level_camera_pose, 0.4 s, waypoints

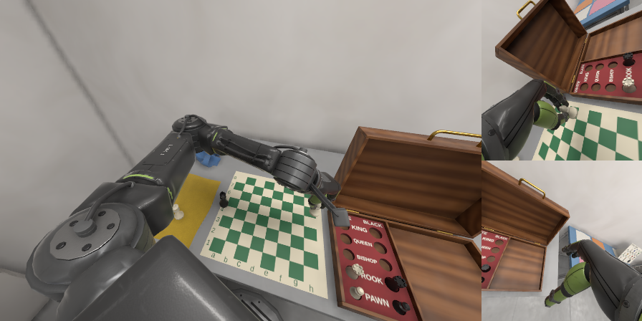R 550 189 -10, 0 100 0, 60 0 80, 96, tips 15 -12 123, 21 106 124, 4 106 125, -13 107 122, -28 104 102. L 218 405 249, 9 99 5, -90 10 -42, 7, tips 14 -35 124, 24 -57 125, 6 -55 126, -10 -42 58, -22 -41 53. Base. Head 37 43. Camera 538, 0 68 73, 100 0 0
R638547248500600500560500580096t500500500i500500500m500500500r500500500l500500500 L555601312509599505410510458007t500500500i500500500m500500500r500500500l500500500 B500500500 E500500

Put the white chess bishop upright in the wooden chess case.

R638547247500600500560500580096 L577608289510599504407510465000t501494498i499505498m500501499l501500499
